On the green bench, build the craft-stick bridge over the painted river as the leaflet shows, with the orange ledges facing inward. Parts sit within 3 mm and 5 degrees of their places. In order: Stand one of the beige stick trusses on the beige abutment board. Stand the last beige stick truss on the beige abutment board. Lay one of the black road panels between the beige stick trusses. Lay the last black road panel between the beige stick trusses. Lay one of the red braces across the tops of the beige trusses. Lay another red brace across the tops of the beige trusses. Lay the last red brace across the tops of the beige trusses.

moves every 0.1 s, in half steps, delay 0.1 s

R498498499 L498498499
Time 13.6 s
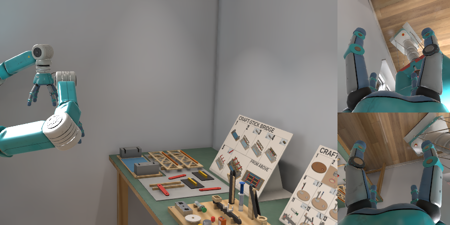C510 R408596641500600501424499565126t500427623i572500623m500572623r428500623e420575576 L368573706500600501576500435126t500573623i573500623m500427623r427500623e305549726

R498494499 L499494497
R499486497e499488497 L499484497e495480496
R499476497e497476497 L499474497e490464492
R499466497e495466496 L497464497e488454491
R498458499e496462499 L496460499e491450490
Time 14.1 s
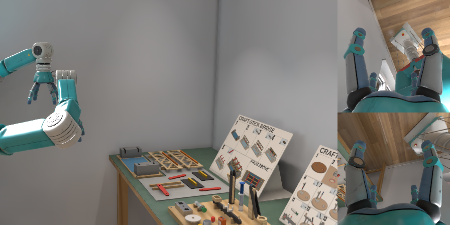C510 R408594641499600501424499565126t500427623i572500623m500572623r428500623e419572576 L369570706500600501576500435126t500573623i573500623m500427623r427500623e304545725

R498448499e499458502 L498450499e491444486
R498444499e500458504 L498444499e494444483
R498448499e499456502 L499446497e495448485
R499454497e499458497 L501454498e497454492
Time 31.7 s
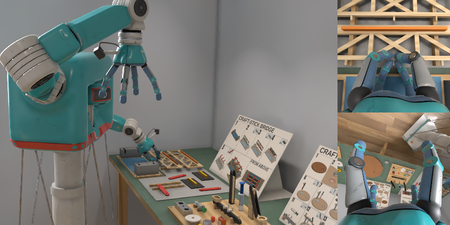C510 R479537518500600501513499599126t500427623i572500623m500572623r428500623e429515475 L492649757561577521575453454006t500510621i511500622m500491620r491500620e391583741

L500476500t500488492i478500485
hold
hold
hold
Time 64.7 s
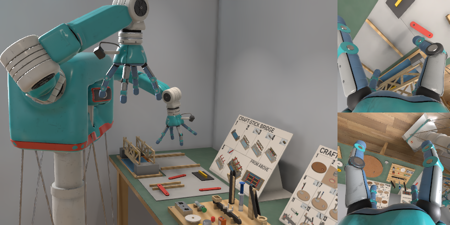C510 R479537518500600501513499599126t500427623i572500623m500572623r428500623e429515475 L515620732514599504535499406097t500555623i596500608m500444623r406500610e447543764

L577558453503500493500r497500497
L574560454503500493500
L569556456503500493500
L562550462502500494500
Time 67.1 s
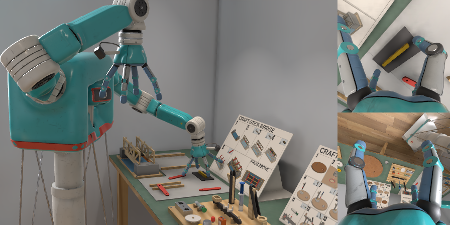C510 R479537518500600501513499599126t500427623i572500623m500572623r428500623e429515475 L544649712520598507534500406097t500555623i596500608m500444623r406500610e472576741

L498508499
hold
hold
Lt500496500m500504500r498500498
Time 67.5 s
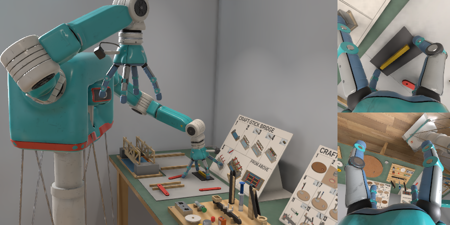C510 R479537518500600501513499599126t500427623i572500623m500572623r428500623e429515475 L544652712520598507534500406097t500555623i596500608m500444623r406500610e472577740

Lt500488500m500512500
Lm500512500
Lm500511500
Lt500496500m500505500
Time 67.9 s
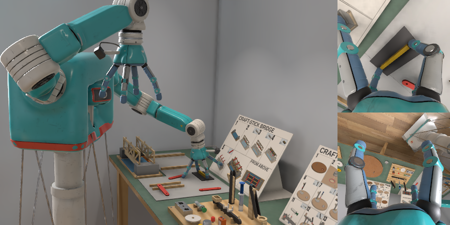C510 R479537518500600501513499599126t500427623i572500623m500572623r428500623e429515475 L544651712520598507534500406078t500545623i596500608m500454623r406500611e472577740

Lt500505500m500505500
Lt500499500i498500502m500512499r500500499
Lt500492499i495500504m500520496r503500502
Lt500487499i493500505r505500504
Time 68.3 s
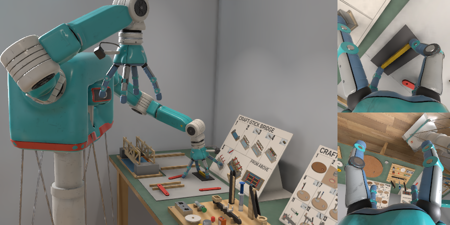C510 R479537518500600501513499599126t500427623i572500623m500572623r428500623e429515475 L544651712520598507534500406076t500548623i596500609m500458623r407500612e472577740

L498494499t500481497i494500505m500520496r505500504
L500490500i495500504r504500503
L500482500i494500504r504500503
L500474500t500484497m500521495
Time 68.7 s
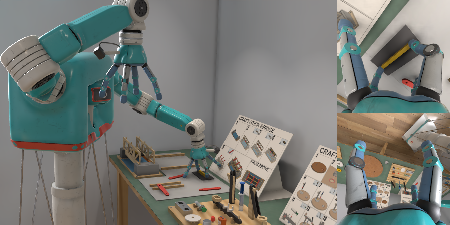C510 R479537518500600501513499599126t500427623i572500623m500572623r428500623e429515475 L544650712519598507534500406074t500546623i589500615m500458623r413500616e472577740

L498466499i495500503m500522495
L498464499t500485498i494500503
L500476500
Li495500503
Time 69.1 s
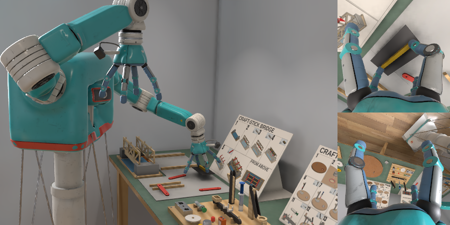C510 R479537518500600501513499599126t500427623i572500623m500572623r428500623e429515475 L544645712520598507534500406074t500546623i583500618m500458623r415500617e472574743

Li495500503r501500500
hold
hold
Li499500500r504500502
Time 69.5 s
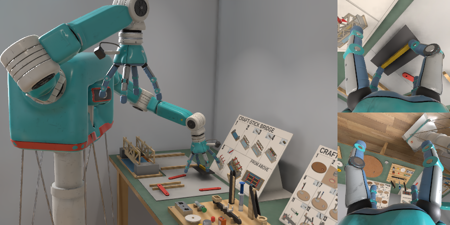C510 R479537518500600501513499599126t500427623i572500623m500572623r428500623e429515475 L544644712520598507534500406074t500546623i577500622m500458623r416500618e472574743

L492490503r506500503
L481478505499500502500
L468460511499500504500i499500500r505500502
L456444515499500504500r504500502
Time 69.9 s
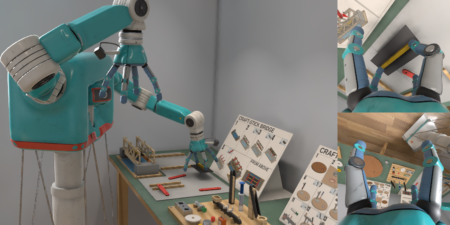C510 R479537518500600501513499599126t500427623i572500623m500572623r428500623e429515475 L542641712519598507534500406074t500546623i576500622m500458623r421500620e471573744

L443434521498500506500
L433424523497500507500
L426420525497500507500
L421424525498500510500e450430545
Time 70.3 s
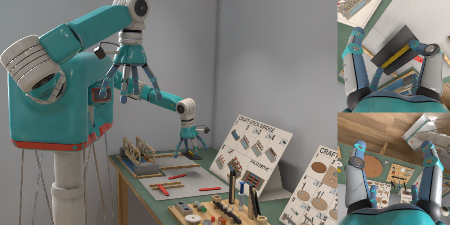C510 R479537518500600501513499599126t500427623i572500623m500572623r428500623e429515475 L529627717515599505534500406074t500546623i575500622m500458623r424500622e463563754

L414438529498500510500e443428540
L408456533496500509500
L400476536496500511500
L396494535496500511500
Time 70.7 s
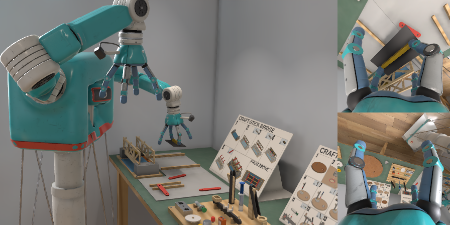C510 R479537518500600501513499599126t500427623i572500623m500572623r428500623e429515475 L510616724508600503534500406074t500546623i575500622m500458623r425500622e451547763

L396502535497500512500
L396504535497500512500
L404504531496500511500
L417504526496502509500
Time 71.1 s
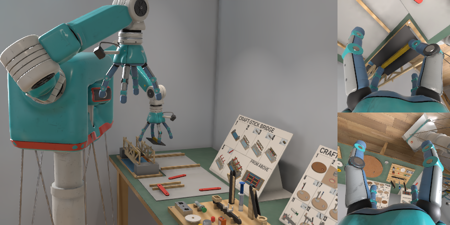C510 R479537518500600501513499599126t500427623i572500623m500572623r428500623e429515475 L487617732500600501534501406074t500546623i575500622m500458623r425500622e442521764

L436502522497502507500
L452500518498500506500
L470500512
L487498506499500502500
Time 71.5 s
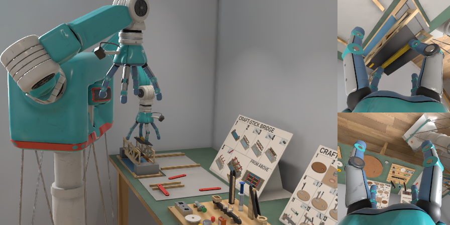C510 R479537518500600501513499599126t500427623i572500623m500572623r428500623e429515475 L475618736496600500534501406074t500546623i575500622m500458623r425500622e447502756

hold
hold
hold
hold
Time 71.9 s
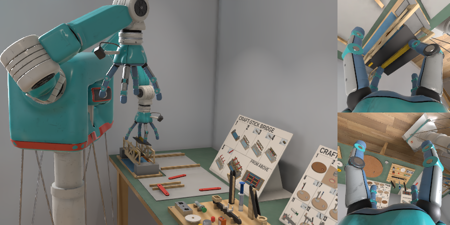C510 R479537518500600501513499599126t500427623i572500623m500572623r428500623e429515475 L474619736495600499534501406074t500546623i575500622m500458623r425500622e448501756

L496506500500498500500
L495518502
L495526502
L497528501498500499500
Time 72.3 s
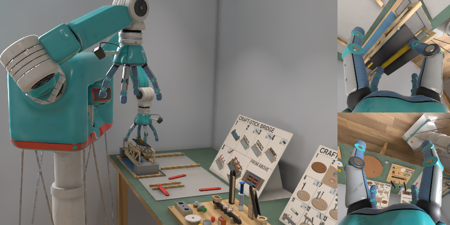C510 R479537518500600501513499599126t500427623i572500623m500572623r428500623e429515475 L473621736495600499535501406074t500546623i575500622m500458623r425500622e447504758

L500532500
L500534500500500500500
L500538500
L501538503
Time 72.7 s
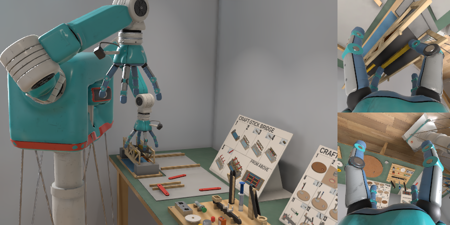C510 R479537518500600501513499599126t500427623i572500623m500572623r428500623e429515475 L473629736495600498534500406074t500546623i575500622m500458623r425500622e441517764

L501532503
L500524500
L498518499501500496500
L498514499504500491500
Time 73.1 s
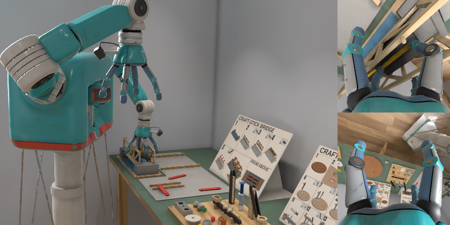C510 R479537518500600501513499599126t500427623i572500623m500572623r428500623e429515475 L474636736495600499534500406074t500546623i575500622m500458623r425500622e436529766

L496510499505500487500
L498506499505500487500
L498502499505500487500
L498502499506500485500
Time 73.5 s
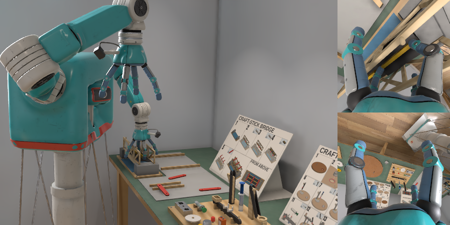C510 R479537518500600501513499599126t500427623i572500623m500572623r428500623e429515475 L473639736504600502535501406074t500546623i575500622m500458623r425500622e434532767

L496502499506500485500
L494502498506500485500
L494502498506500485500
L496502499503500486500
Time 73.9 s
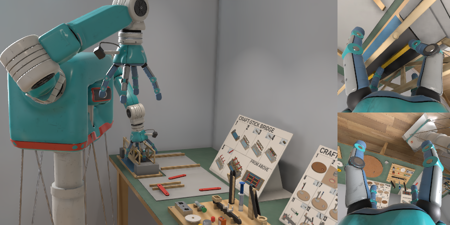C510 R479537518500600501513499599126t500427623i572500623m500572623r428500623e429515475 L473640736513599506535501406074t500546623i575500622m500458623r425500622e431533767

hold
L498498499501500498500
hold
hold
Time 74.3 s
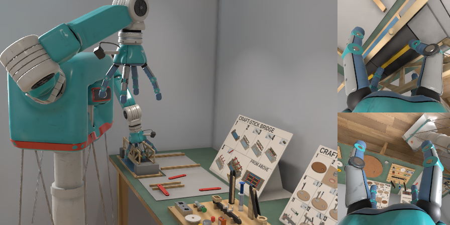C510 R479537518500600501513499599126t500427623i572500623m500572623r428500623e429515475 L473641736519598508535500406074t500546623i575500622m500458623r425500622e428534767

Lt500488499m500517497
Lt500496500m500506500
Lt500501500m500499500
Lt500502500m500498500
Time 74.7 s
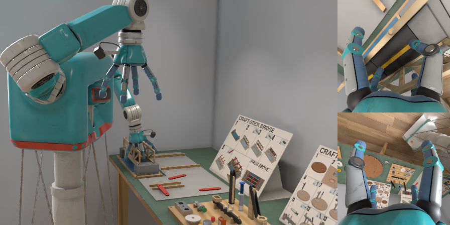C510 R479537518500600501513499599126t500427623i572500623m500572623r428500623e429515475 L473641736519598508535500406076t500547623i575500622m500458623r425500622e428535767

Lt500503500m500497500
Lt500504501m500496500
Lt500509501i510500495m500488500r490500495
Lt500507500i512500494m500490500r488500494
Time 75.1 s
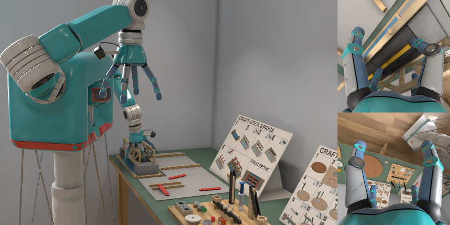C510 R479537518500600501513499599126t500427623i572500623m500572623r428500623e429515475 L473641736519598508535500406083t500551624i575500622m500454624r424500622e428535767

Lt500506499i515500491r488500493
Li513500491r491500494
Lt500499499i510500492r495500496
Li507500495r495500496
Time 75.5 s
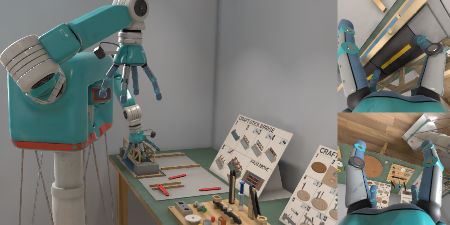C510 R479537518500600501513499599126t500427623i572500623m500572623r428500623e429515475 L473641736519598508535500406099t500558623i591500613m500445624r412500615e428535767

Li504500497
Lt500499500r496500497
hold
hold
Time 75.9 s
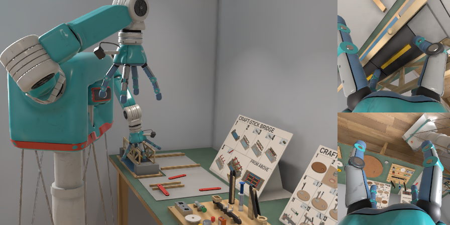C510 R479537518500600501513499599126t500427623i572500623m500572623r428500623e429515475 L473641736519598508535500406097t500556623i596500608m500445624r409500613e428535767

L500494500r497500497
L500482500r497500497
L500468500499500502500r497500497
L498452499497500507500r498500498
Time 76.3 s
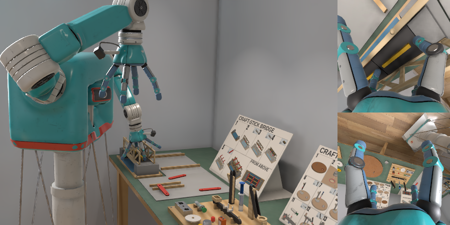C510 R479537518500600501513499599126t500427623i572500623m500572623r428500623e429515475 L473638736519598508535500406097t500555623i596500609m500445624r408500612e429533767

L500440500494500515500r496500496
L501436498492500520500
L501440498491500522500
L500452500493500519500
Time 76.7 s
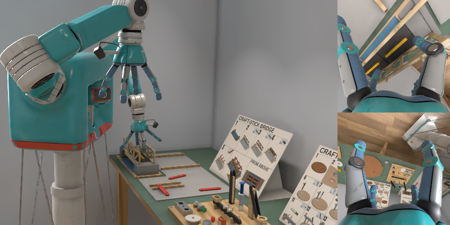C510 R479537518500600501513499599126t500427623i572500623m500572623r428500623e429515475 L472627736508600503535500406097t500555623i596500609m500445624r408500612e444512762

L502464501495500513500
L500480500
hold
hold
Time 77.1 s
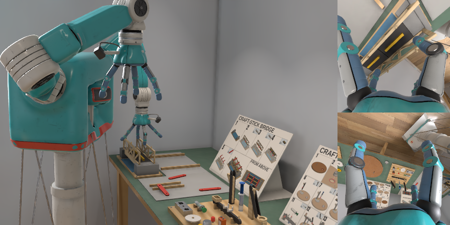C510 R479537518500600501513499599126t500427623i572500623m500572623r428500623e429515475 L473621736500600500535500406097t500555623i596500609m500445624r408500612e457498750

hold
Lr497500497
Lt500503501i497500503m500497500r499500500
Lt500508502i490500508m500491501r507500505
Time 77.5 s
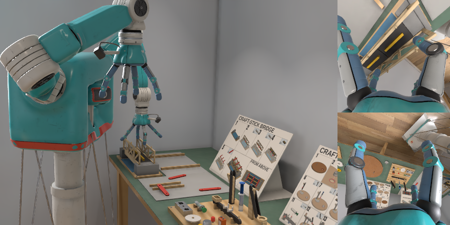C510 R479537518500600501513499599126t500427623i572500623m500572623r428500623e429515475 L473621736500600500535500406097t500555623i596500609m500445624r408500612e457498750

Lt500512501i482500512m500486500r515500509
Lt500514499i480500512m500485499r518500510
Li485500508r514500507
hold
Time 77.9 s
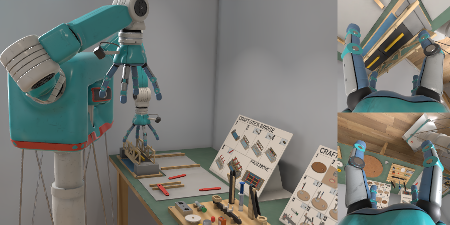C510 R479537518500600501513499599126t500427623i572500623m500572623r428500623e429515475 L473621736500600500535500406121t500567624i581500619m500432624r420500620e457498750

hold
hold
Li499500500
L499496502e487504510
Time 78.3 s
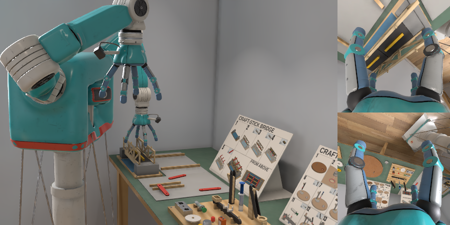C510 R479537518500600501513499599126t500427623i572500623m500572623r428500623e429515475 L473621736500600500535500406126t500573623i574500623m500427623r427500623e457498750

Le473510520
Le468514522
Le470514521
L500496500t500497500i497500500m500503500r503500500e474514518
